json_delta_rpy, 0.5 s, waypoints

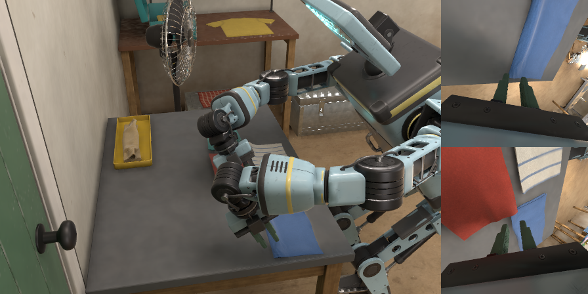R 552 107 811, -44 33 -83, -88 0 47, 22. L 559 333 811, -46 1 -89, -89 -3 46, 22. Base. Camera 789 1066 1554, -13 -84 -53, -99 17 -2

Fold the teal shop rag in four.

{"right": {"position": {"x": 1.8, "y": -44.0, "z": 38.0}, "rotation": {"roll": -5.1, "pitch": -10.5, "yaw": 2.8}, "grip": 0.26}, "left": {"position": {"x": 7.8, "y": 11.1, "z": 37.0}, "rotation": {"roll": 1.3, "pitch": -11.1, "yaw": 5.5}, "grip": 0.24}, "base": {"forward": 0.0, "left": -0.1, "turn_left": 0.0}}
